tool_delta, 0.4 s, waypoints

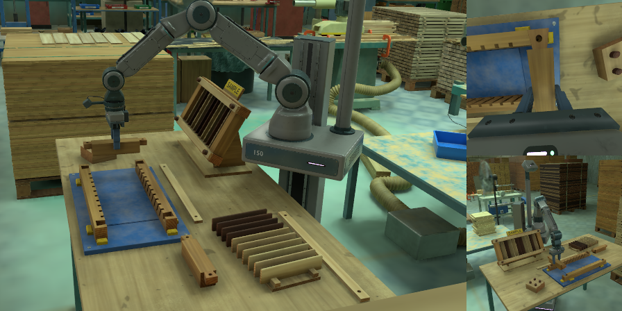R -375 623 1732, 0 100 0, -34 0 94, 39. Base. Camera 754, 1 35 94, 100 -4 0

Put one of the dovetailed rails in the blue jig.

R499500499500500500490 B513500499
